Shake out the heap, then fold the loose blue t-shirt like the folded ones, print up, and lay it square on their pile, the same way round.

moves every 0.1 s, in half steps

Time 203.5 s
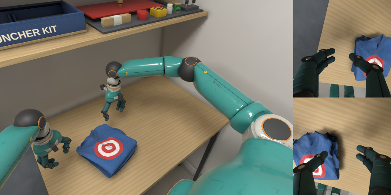C540 R464650402490599494555511583072t500455645i512544647m488544647e543582393 L425648341501599516557486581034t500526645i512474646m488475647e430585256

R475514476501500494500
R475518476503500494500
R475522478503500494500
R477526478501500494500
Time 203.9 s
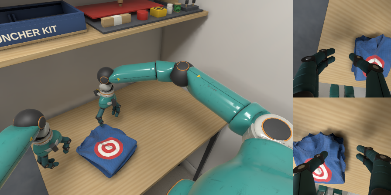C540 R459654397494600495556507583072t500455645i512544647m488544647e535585388 L425648341501599516557486581034t500526645i512474646m488475647e430585257

R482526483501500496500
R487520490501500496500
R495510495
hold
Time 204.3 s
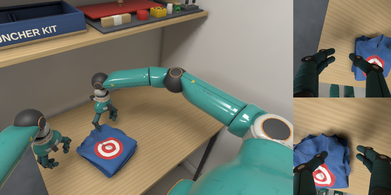C540 R456658394497600495556505583072t500455645i512544647m488544647e530588384 L425648341501599516557486581034t500526645i512474646m488475647e430585257

hold
hold
hold
R500504500
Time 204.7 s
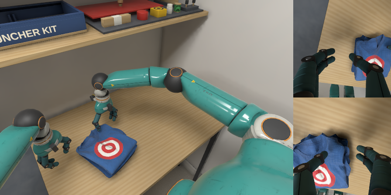C540 R456658394497600496556505583072t500455645i512544647m488544647e530588384 L425648341501599516557486581034t500526645i512474646m488475647e430585256

R500506500
R500512500
R500514500
R500516500
